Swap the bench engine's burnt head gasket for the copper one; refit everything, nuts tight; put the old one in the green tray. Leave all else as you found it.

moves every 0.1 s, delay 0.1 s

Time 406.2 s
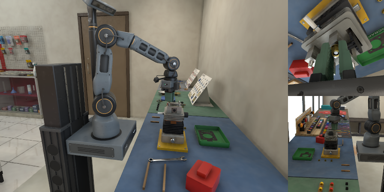C514 R535560457500600500575500566012e457479442

R501500500500557500500
R501500500500560500500
R501500500500560499500
R501500500500560499500
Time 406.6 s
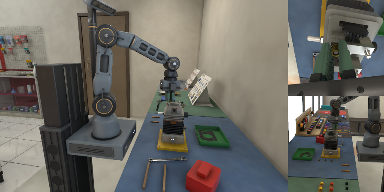C514 R535560457500600500599500486012e457479442

R501500500500560499500
R501500500500560499500
R501500500500560499500
R501500500500560499500
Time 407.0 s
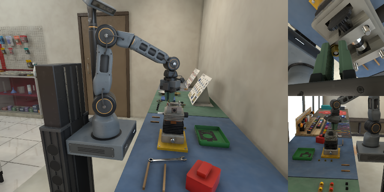C514 R535560457500600500562500421012e457479442

R501500500500560499500
R501500500500560499500
R501500500500560499500
R501500500500560499500
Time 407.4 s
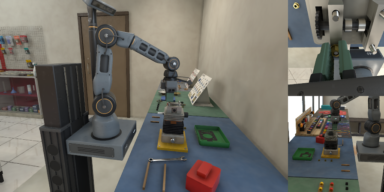C514 R535560457500600500468500405012e457479442

R501500500500559499500
R501500500500559499500
R501500500500559499500
R501500500500559499500
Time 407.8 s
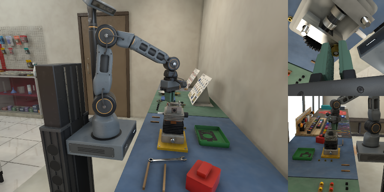C514 R535560457500600500412500453012e457479442

R501500500500560499500
R501500500500560499500
R501500500500559499500
R501500500500559499500
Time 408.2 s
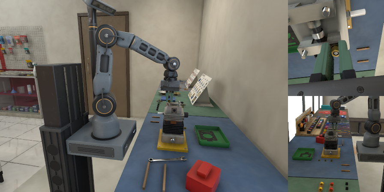C514 R535560457500600500407500538012e457479442

R501500500500559499500
R501500500500555499500
R501500500500535499500
R501500500500514500500
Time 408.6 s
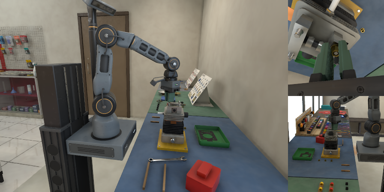C514 R535560457500600500458500591012e457479442

hold
hold
R501500500500499499510
R501500500500499499508
hold
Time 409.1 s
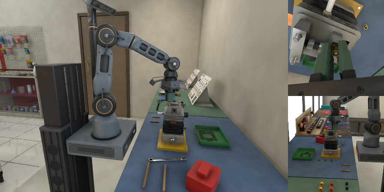C514 R535560457500600501459500591012e457479442

hold
hold
hold
R499500500500496500500
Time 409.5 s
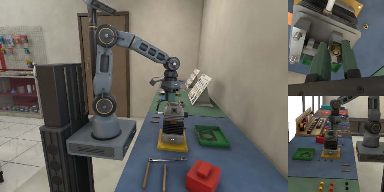C514 R535560457500600501458500591020e457479442

R499500500500476501500
R500500500499454501500
R500500500500443500500
R500500500500441500500
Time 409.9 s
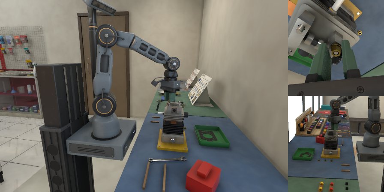C514 R535560457500600500417500555020e457479442

R500500499500440500500
R500500500500440501500
R500500500500441501500
R500500500500441500500
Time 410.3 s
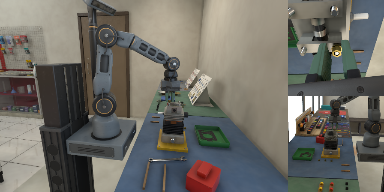C514 R535560457500600500402500482020e457479442

R500500500500441500500
R500500500500441501500
R500500500500440501500
R500500500500440500500
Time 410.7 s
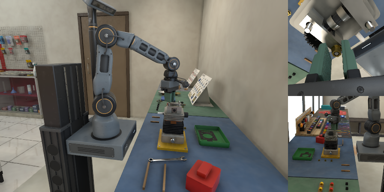C514 R535560457500600500451500413020e458479442

R500499499500441500500
R500500500500441500500
R500500500500441500500
R500500500500441500500
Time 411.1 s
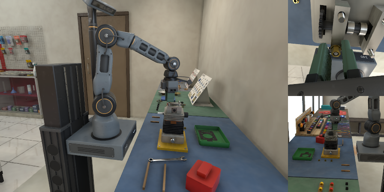C514 R535560457500600501535500406020e457479442

R500500500499441501500
R500500500499441501500
R500500500500440500500
R500500500500440500500
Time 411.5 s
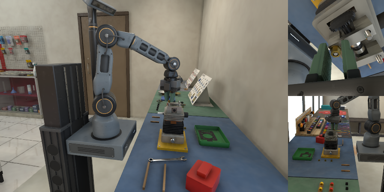C514 R535560457500600500597500477020e457479442

R500500500500441500500
R500500500500441501500
R500500499500441501500
R500500499500445500480
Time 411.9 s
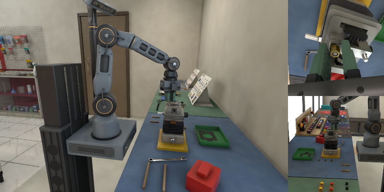C514 R535560457500600500580500560020e458479442

R500500500500465500500
R500499500500487500500
R500500500
hold
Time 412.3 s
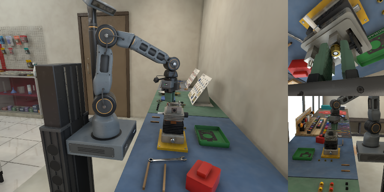C514 R535560457500600500558500582013e457479442

R500500500500500500500
R500500500500504500500
R500500500500524500500
R500500500500546500500
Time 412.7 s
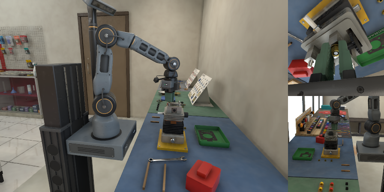C514 R535560457500600500569500573012e457479442

R500500500500557499500
R501500501500559499500
R501500501500559499500
R501500501500559499500
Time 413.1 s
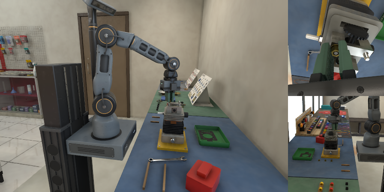C514 R535560457500600500600500496012e457479442

R501500501500559499500
R501500501500559499500
R501500501500560499500
R501500500500560499500
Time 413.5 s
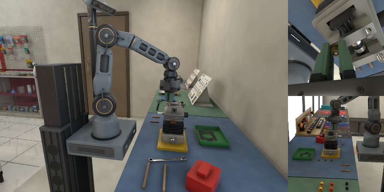C514 R535560457500600500561500421012e457479442

R501500500500559499500
R501500500500559499500
R502500500500559499500
R502500500500559499500
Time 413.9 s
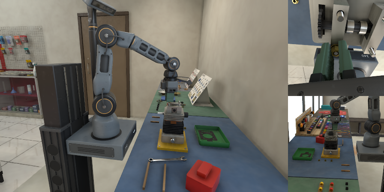C514 R535560457499600500479500402012e458479442

R502500500500559499500
R501500500500560499500
R501500500500560498500
R501500500499559499500
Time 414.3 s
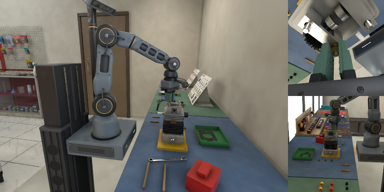C514 R535560457499600501417500444012e457479442

R501500500500559499500
R501500500500559499500
R501500499500559499500
R501500499500559499500
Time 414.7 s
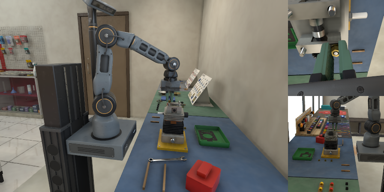C514 R535560457500600500407500538012e457479442

R501500500500560499500
R501500500500556499500
R500500500500535500500
R500500500500513500500
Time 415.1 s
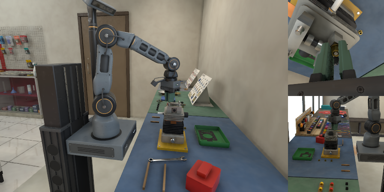C514 R535560457500600500454500589012e458479442

hold
hold
R500500500500500500510
R500500500500500500508
hold
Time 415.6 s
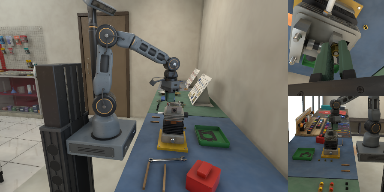C514 R535560457500600500458500591012e458479442

hold
R500500500500496500500
R500500500500476500500
R500500500500454500500
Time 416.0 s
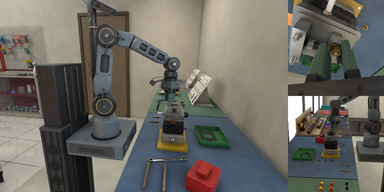C514 R535560457500600500453500588020e458479442

R500500500500443500500
R500500499500441500500
R500500499500440500500
R500500500500440501500
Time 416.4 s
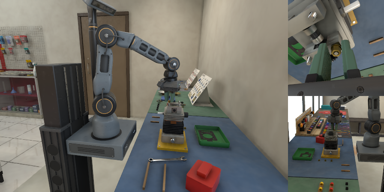C514 R535560457500600500403500525020e457479442

R500500500500441501500
R500500500500441500500
R500500500500441500500
R500500500500441500500
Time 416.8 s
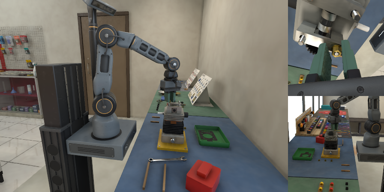C514 R535560457500600501419501442020e457479442

R500500500500441501500
R500500500500440500500
R500500500500440500500
R500500500499441500500
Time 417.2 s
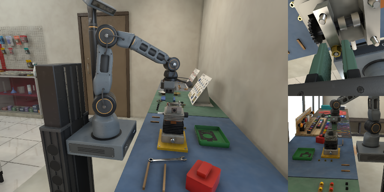C514 R535561457500600501503501400020e457479442

R500500500499441501500
R500500500500441501500
R500500500500441500500
R500500500500441500500
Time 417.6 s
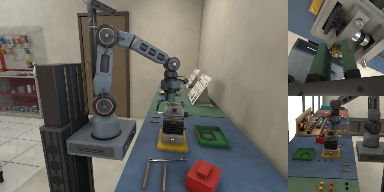C514 R535561457500600500571500430020e457479442

R500500500500440501500
R500500500500440501500
R500500499500441500500
R500499500500441500500
